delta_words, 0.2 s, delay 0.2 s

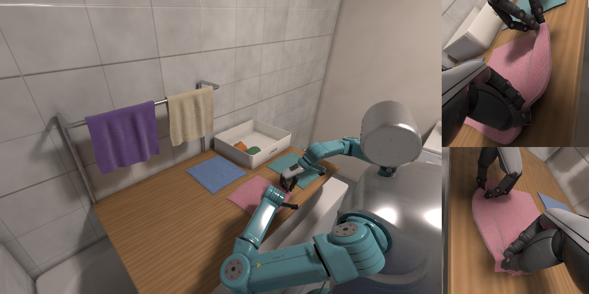R 311 715 793, 0 100 -3, -100 0 1, 0, tips 14 35 126, 20 49 125, 5 51 125. L 194 743 683, 0 100 3, -1 3 -100, 5, tips 15 -34 125, 21 -55 126, 4 -53 126. Base. Camera 762, -1 51 86, 100 1 0

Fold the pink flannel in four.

Rt502517494i500493497m500497498 L right 1 away 3 close 5t500493499i500506500m500506500 B500500500
